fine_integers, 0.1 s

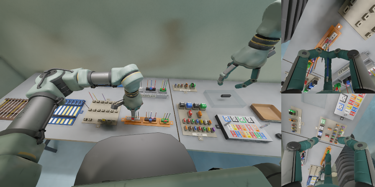R 396 -426 288, 0 0 -100, -93 36 0, 58, tips 0 -37 146, 32 19 147, -32 18 147. L 387 4 113, 0 1 -100, 52 86 1, 0, tips 0 6 132, 6 -3 132, -6 -4 132. Base. Camera 104 -10 572, 67 -6 -74, -9 -100 0
39554,-42645,28821,17687,-25913,23,5802,0,-3714,14638,3225,1886,14669,-3153,1844,14657,38733,390,11298,-8425,-30259,-109,0,0,629,13159,606,-266,13228,-637,-391,13212,0,0,0

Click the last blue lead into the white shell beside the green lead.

39544,-42642,28840,17685,-25916,23,5800,0,-3719,14635,3210,1883,14672,-3135,1780,14605,38756,421,8973,-8396,-30303,-113,2082,0,-1235,11464,-1992,1037,10326,1859,1034,10319,5,-5,-2
